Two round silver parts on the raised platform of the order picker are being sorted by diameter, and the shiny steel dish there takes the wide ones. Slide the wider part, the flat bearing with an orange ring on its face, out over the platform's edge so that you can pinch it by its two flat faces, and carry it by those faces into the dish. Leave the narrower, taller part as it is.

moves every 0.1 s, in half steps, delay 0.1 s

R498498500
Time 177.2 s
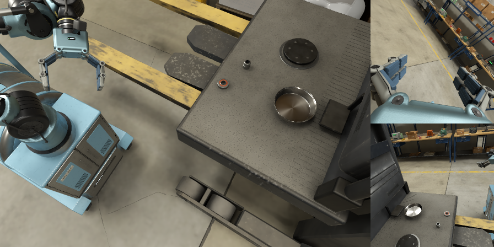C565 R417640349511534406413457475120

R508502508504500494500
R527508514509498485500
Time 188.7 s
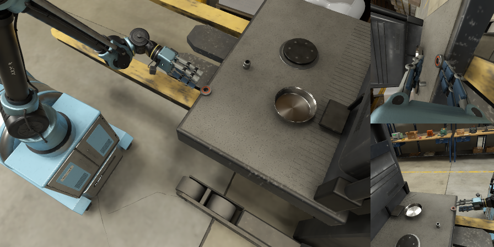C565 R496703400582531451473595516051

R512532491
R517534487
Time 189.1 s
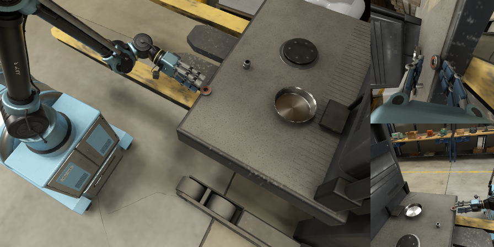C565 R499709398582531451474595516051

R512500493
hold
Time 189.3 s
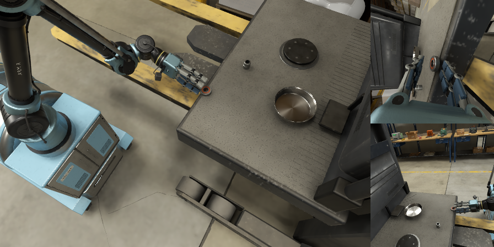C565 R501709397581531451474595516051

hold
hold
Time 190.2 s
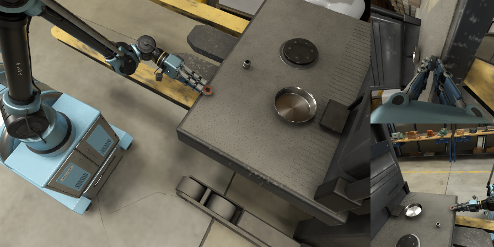C565 R501710397581530450474595516014

R510476493
R519468489
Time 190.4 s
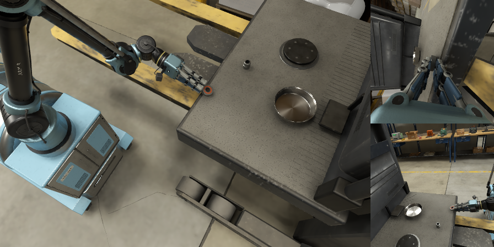C565 R502708396581531450474595516014

R525468485
R523476485
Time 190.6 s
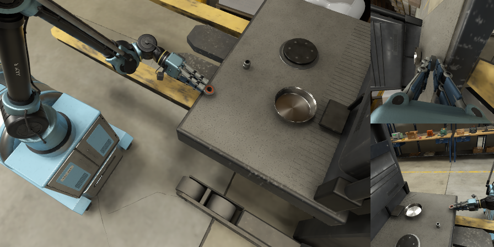C565 R504705395581531450473595516014

R512486491
hold
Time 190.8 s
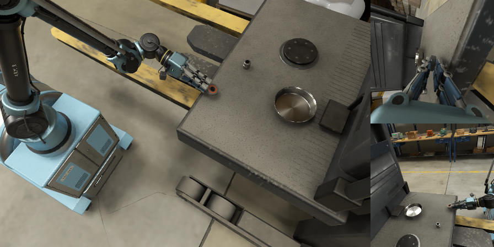C565 R507703394581531450474595516014

R498498502
hold
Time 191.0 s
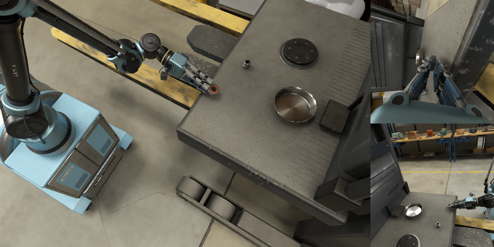C565 R507703394581531450474595516014

R502496500500498500500
R522488495502494504500
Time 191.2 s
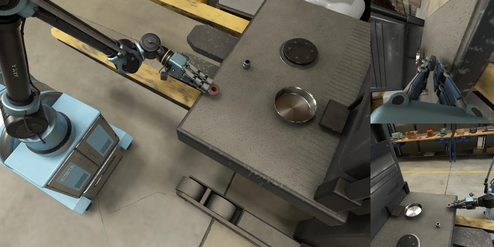C565 R507703394582531451474595516014

R549478485503488510500
R575468476503484514500
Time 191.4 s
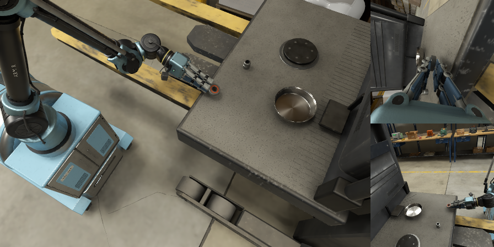C565 R510702393582533453471595516014

R591460473505480516500
R598458470505478516500
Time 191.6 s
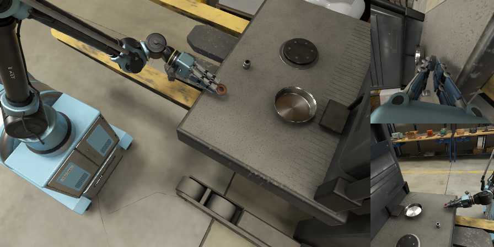C565 R518700390582538458465592515014

R602458470505476516500
R602462468505476516500
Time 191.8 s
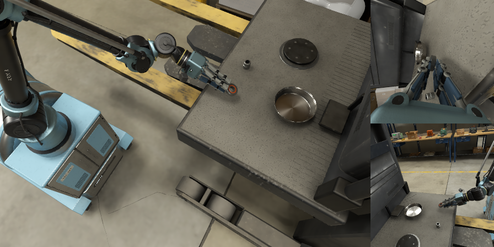C565 R528696388583544465458590514014

R602466468505476516500
R604472468505476516500
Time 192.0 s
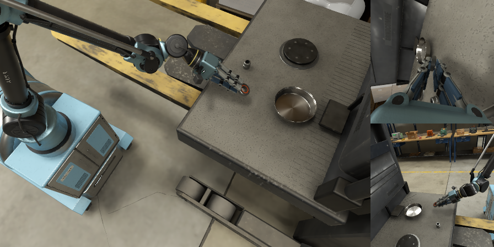C565 R541692384582551475450586511014

R606478468505476516500
R606484466505476516500
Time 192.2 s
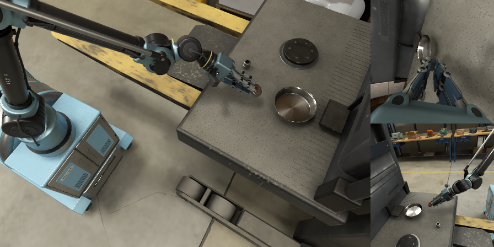C565 R549690382581556480445583509014

R606488466505476516500
R606494466505476518500
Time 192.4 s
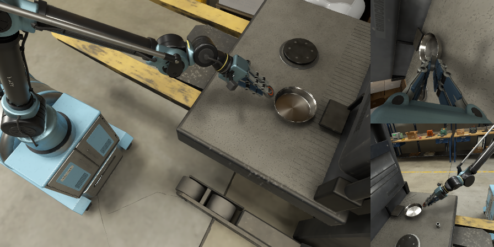C565 R560689379578561488439579506014

R602498468503476516500
R587502473503480514500
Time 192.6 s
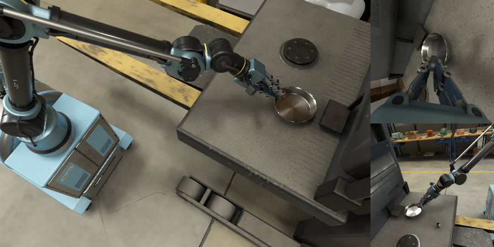C565 R571689376575566495434575502014

R563500482503484510500
R533498490
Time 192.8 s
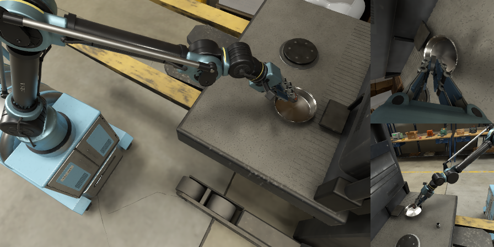C565 R579690373571570501430571498014

hold
hold
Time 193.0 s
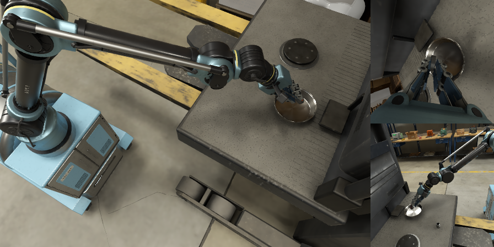C565 R582690372571571503429571497014

hold
R506518500
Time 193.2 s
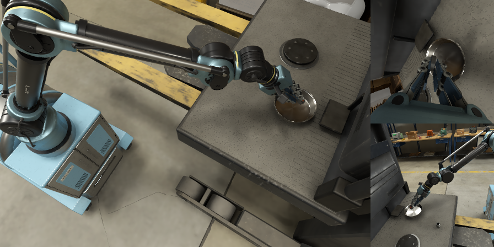C565 R582690372571571503429571497014

R512536499
R514544497
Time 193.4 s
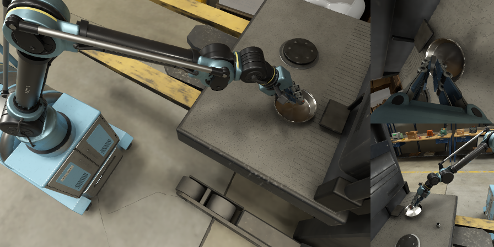C565 R584695372571570503430571497014

R508534498
R504524500
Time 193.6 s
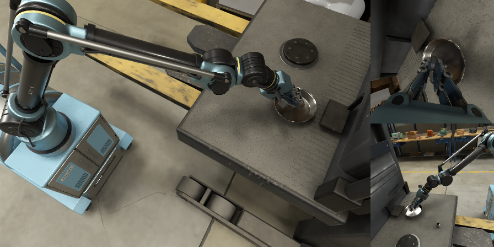C565 R585698372571570503430571497014

R500516502
R498506502
